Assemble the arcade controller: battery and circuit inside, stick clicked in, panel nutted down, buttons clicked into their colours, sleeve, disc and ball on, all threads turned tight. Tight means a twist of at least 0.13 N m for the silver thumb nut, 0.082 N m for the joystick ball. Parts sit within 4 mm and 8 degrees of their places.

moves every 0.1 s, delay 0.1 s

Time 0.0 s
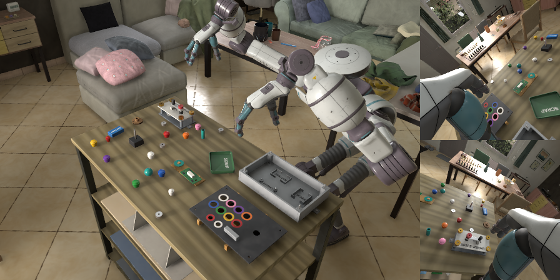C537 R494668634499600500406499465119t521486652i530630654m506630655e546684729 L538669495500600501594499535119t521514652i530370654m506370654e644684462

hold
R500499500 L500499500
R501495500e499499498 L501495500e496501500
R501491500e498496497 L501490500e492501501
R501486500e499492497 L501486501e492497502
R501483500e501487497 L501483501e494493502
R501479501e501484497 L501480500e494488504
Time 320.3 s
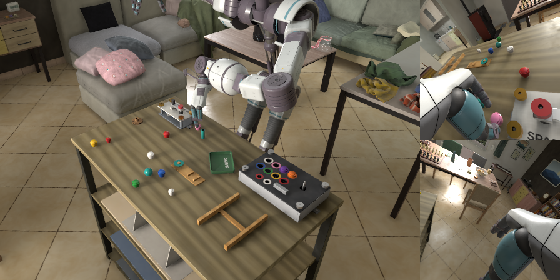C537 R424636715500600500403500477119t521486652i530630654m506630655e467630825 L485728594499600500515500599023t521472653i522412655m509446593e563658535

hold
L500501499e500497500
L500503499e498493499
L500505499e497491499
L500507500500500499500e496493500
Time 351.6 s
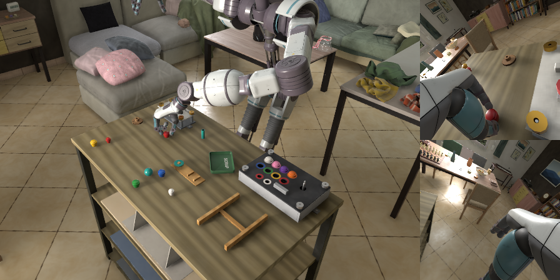C537 R424636715500600500403500477119t521486652i530630654m506630655e467630825 L449734579500600500600500498012t521466653i523420655m509446592e573638529

L504473497t501489497i502511497m500500496e507480498
L511463492m500500496
L521461485m500500496
L532465477501501499500t501489498m500500496
L540474471e550481494
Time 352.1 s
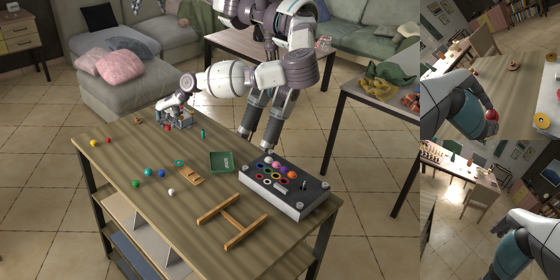C537 R423636715500600500403500477119t521486652i530630654m506630655e467630825 L453721575499600500600501498011t521465653i524421655m509446586e579630527

L544480468m500500496e554485496
L545487467500501499500e556491498
L545491466500502499500m500499497e556496501
L545494466e556499503
L546497466e554501506
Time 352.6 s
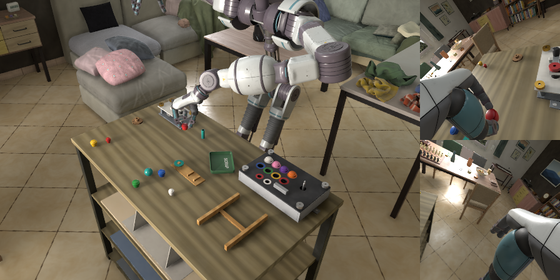C537 R424636715500600500403500477119t521486652i530630654m506630655e467630825 L476711558500600500600500495011t521465653i524421655m509446580e611624526

L547499466500501499500t502489497m500499498e552503508
L546496465e553503510
L546499466501501499500e549506511
L546498466500501500500e550508514
L545496466500502500500e545507515
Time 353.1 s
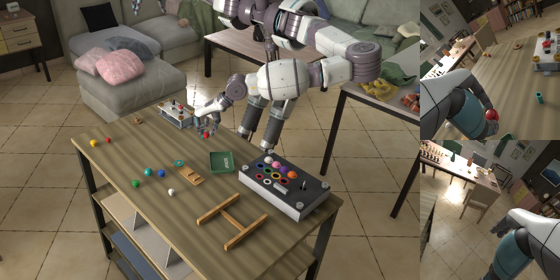C537 R424637715500600500403500477119t521486652i530630654m506630655e467630825 L497710542500600500600500494012t521465653i524421655m509445578e633626529

L546497466e542507516
L546499466e540510517
L545496465500501499500e539508518
L546497465e535507518
L546500466500501499500e531507517
